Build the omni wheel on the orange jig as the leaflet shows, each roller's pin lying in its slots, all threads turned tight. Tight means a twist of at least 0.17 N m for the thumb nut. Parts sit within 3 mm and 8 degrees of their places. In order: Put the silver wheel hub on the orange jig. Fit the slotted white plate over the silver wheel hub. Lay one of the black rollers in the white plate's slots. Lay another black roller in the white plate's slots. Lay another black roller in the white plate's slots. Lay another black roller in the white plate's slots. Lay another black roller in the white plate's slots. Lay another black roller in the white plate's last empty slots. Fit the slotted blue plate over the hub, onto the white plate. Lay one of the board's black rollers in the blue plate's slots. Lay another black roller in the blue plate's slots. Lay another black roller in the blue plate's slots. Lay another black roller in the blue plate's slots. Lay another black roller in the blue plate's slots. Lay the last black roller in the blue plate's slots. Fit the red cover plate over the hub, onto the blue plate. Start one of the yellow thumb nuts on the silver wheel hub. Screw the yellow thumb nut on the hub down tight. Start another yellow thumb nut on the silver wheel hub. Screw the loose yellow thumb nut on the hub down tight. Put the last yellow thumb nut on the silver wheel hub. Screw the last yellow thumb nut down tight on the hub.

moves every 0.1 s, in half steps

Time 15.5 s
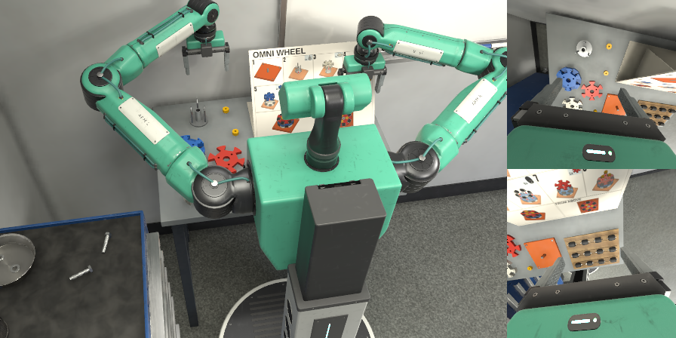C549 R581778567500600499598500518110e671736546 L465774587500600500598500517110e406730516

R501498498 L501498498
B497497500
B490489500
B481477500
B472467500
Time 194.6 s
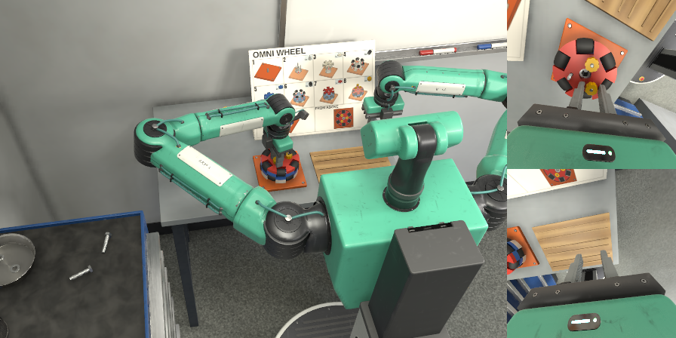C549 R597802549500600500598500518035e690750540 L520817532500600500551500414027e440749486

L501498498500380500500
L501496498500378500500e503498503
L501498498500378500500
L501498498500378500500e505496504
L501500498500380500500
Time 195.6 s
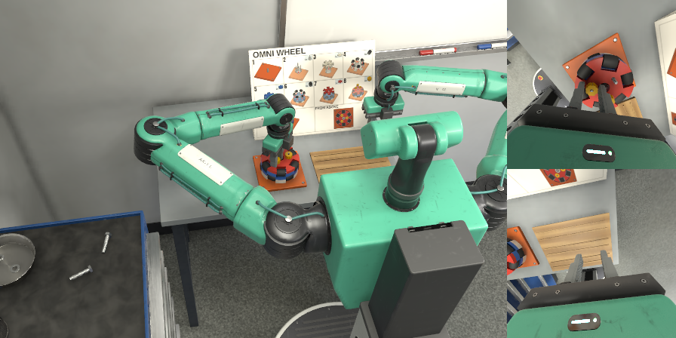C549 R597801550500600500598500518035e690750540 L520817532500600500538500593027e441747486

L501498498500388500500e505494504
L501498498500428500500
L501498498
hold
hold
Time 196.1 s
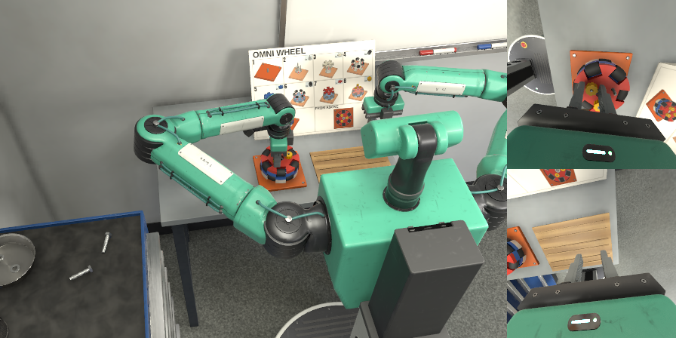C549 R597802550500600500598500518035e690750540 L520817532500600500496500600027e441746486

L501498498500532500489
L501498498500568500500
L501498498500596500500e503502503
L501498496500612500500
L501498496500618500494
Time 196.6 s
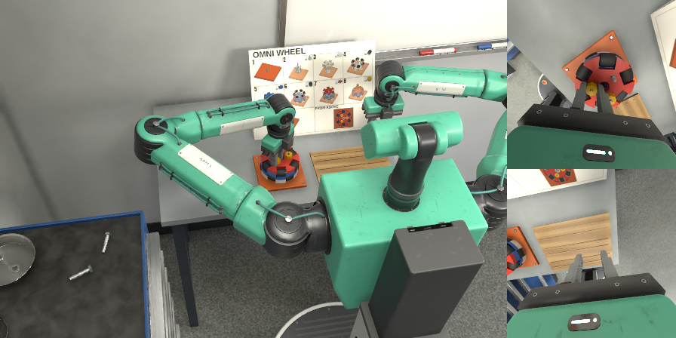C549 R597802550500600500598500518035e690750540 L520817532500600500556500583020e441747486

L501498496500620500500e501504503
L500498496500620500500
L500498496500620500500
L499498497500620500500e503506503
L499498497500620500500
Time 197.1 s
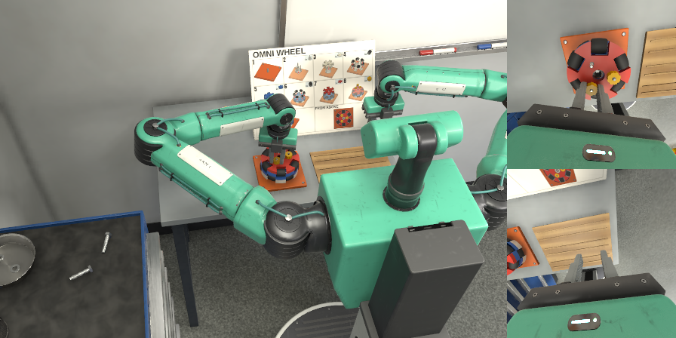C549 R597802550500600500598500518035e690750540 L520817532500600500597500477020e440748486

L500498496500620500500e503504503
L500498496500620500500
L499498497500620500500e500502500
L499498497500620500500
L499498497499620502500
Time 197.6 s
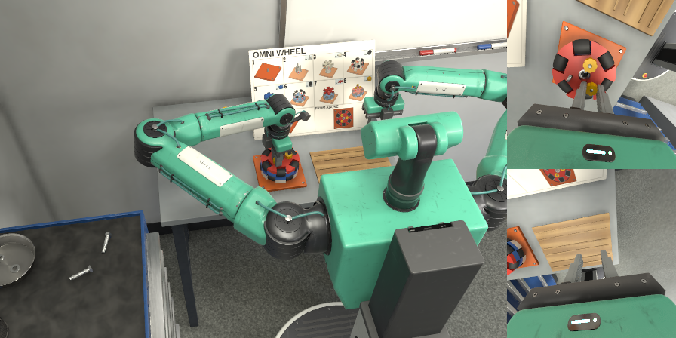C549 R597802550500600500598500518035e690750540 L520817532500600500534500406020e440749486

L499498497499620502500e504502506
L499498497500620500500
L499498497500620500500e503502503
L499498497500620500500
L499498497500622500500e500502500
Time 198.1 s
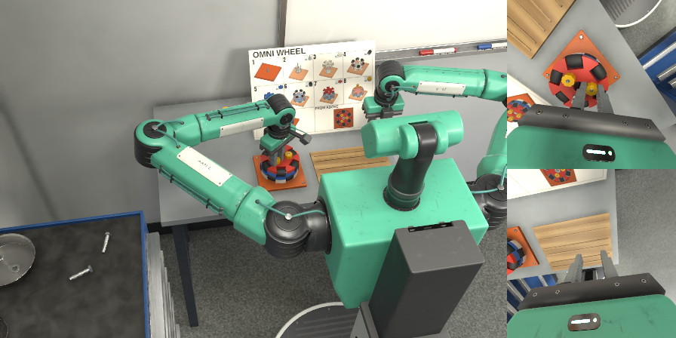C549 R597802550500600500598500518035e690750540 L520817532500600500432500427020e440750486

L499498497500620500500
L499498497500620500500
L499498497500620500500e501504503
L499498497500620500500
L501498498500620500500e501500503
